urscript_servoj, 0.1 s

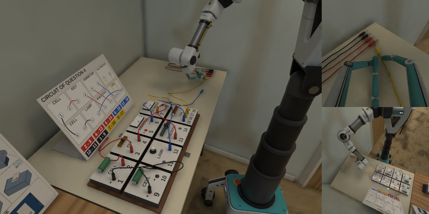R joints 71 49 -123 94 75 -90 -37, 343 -481 27, -48 -53 -70, -19 84 -51, 20, tips 0 -1 198, 23 13 199, 18 -11 178. Torso joints 518. Base. Camera 444 753 711, 9 -79 -60, -99 -12 0
servoj([1.2344, 0.8482, -2.1532, 1.6351, 1.3073, -1.5719, -0.6451])
rq_move(226)
set_thumb([0.000, -0.001, 0.198])
set_index([0.023, 0.013, 0.199])
set_middle([0.018, -0.011, 0.178])
set_torso([0.518])
set_base([0.000, 0.000, 0.0000])

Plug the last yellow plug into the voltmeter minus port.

servoj([1.2324, 0.8561, -2.1567, 1.6428, 1.2997, -1.5665, -0.6423])
rq_move(227)
